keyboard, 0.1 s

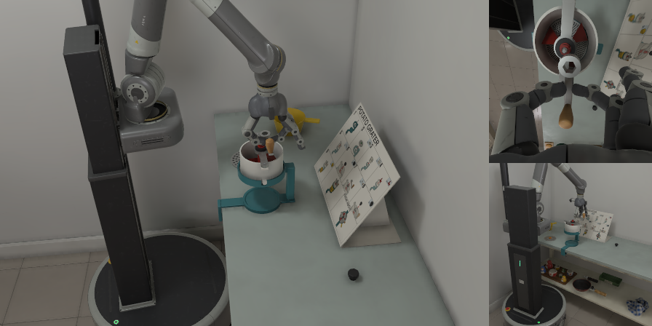R 43 931 1356, 1 100 0, 99 -1 16, 8, tips 0 -19 159, 30 95 176, 0 12 160, -30 95 176. Base. Camera 1212, -2 60 80, 100 3 0

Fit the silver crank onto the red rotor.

> a5 f5 w4 e1 x8
